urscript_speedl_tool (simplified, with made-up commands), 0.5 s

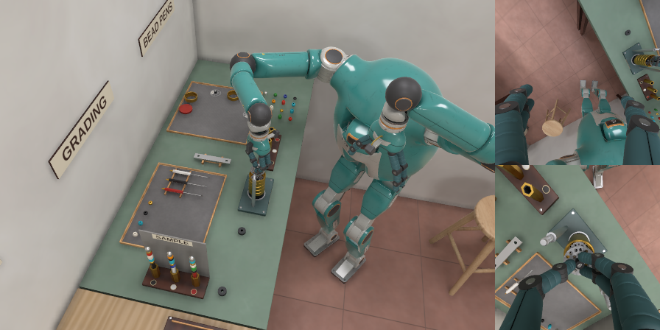R 50 1060 925, 0 100 0, 64 0 -77, 3, tips 0 -11 144, 12 9 145, -12 10 145. L 335 777 679, 0 100 0, -65 0 76, 126, tips 0 75 145, 12 -74 147, -12 -74 147. Base. Camera 1222, 1 75 66, 100 -2 0

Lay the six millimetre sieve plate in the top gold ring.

right: speedl(in_tool([0.001, 0.000, 0.064, 0.00, 0.00, 0.00]), a=5)
right: rq_move(255)
right: set_thumb([0.000, 0.000, 0.000])
right: set_index([0.000, 0.000, 0.000])
right: set_middle([0.000, 0.000, 0.000])
left: speedl(in_tool([0.000, 0.000, 0.000, 0.00, 0.00, 0.00]), a=5)
left: rq_move(0)
left: set_thumb([0.000, 0.000, 0.000])
left: set_index([0.000, 0.000, 0.000])
left: set_middle([0.000, 0.000, 0.000])
set_base([0.000, 0.000, 0.000])
